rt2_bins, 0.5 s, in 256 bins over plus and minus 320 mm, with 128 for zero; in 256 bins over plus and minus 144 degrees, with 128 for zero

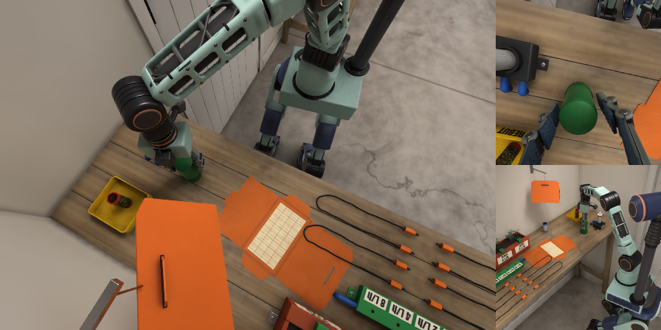R 479 -282 76, 1 -1 -100, -31 95 -1, 66. Base. Camera 632 -39 668, -32 -13 -94, -30 95 -3

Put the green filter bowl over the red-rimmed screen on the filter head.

0 128 128 128 128 128 128 178 128 128 128
